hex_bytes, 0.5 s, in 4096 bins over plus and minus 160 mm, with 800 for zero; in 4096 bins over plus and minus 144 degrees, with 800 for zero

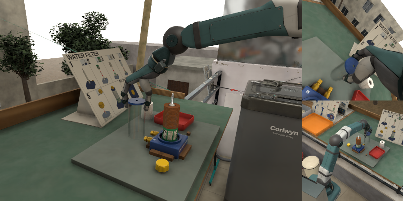R -38 226 615, 0 100 0, -90 0 44, 50, tips 16 13 124, 25 79 125, 7 78 125. Base. Camera 351, 1 32 95, 100 -4 0

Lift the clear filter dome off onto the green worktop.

80D7BC5BD8008008003E77EB65783280D92B81980292B825800800800
